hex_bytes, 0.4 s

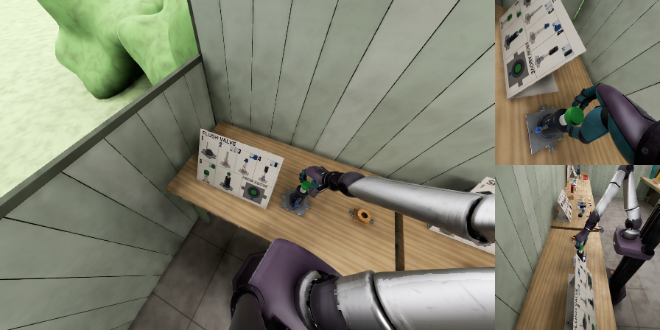R 254 639 317, 0 100 0, -33 0 94, 35, tips 15 20 124, 24 70 125, 5 70 125, -10 43 56, -22 41 51. Base. Camera 836, 0 84 55, 100 0 0

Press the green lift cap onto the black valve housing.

7FE8007F88008008008827FF7EC8008018418008078348018027DC8578007EA84D800800800
